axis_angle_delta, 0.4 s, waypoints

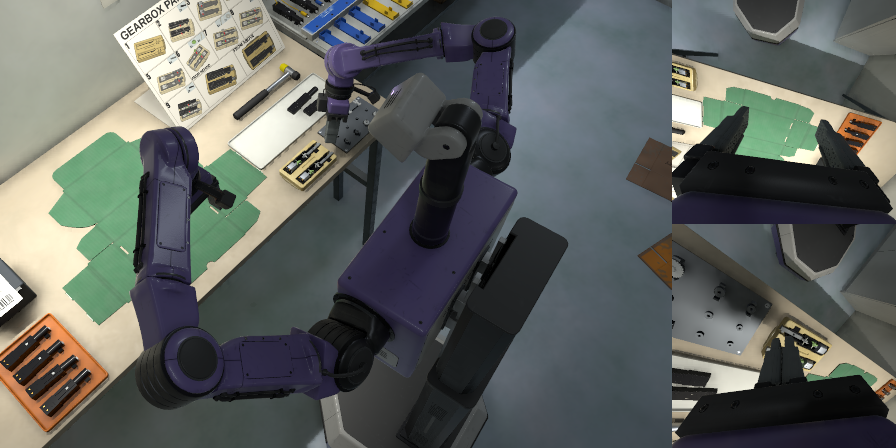R 454 -274 64, -5 35 -93, -63 71 30, 6. L 428 189 309, 0 0 -100, 0 100 0, 94. Base. Camera -108 499 1260, 29 -41 -86, -82 -57 0

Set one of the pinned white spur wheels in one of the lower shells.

right position: -2.8 -11.1 -0.2; rotation: 0.55 -0.77 0.31 49.1; gripper: 0.8
left position: 0.0 0.0 0.0; rotation: 0.70 -0.70 0.11 0.1
base: 0.0 0.0 0.0
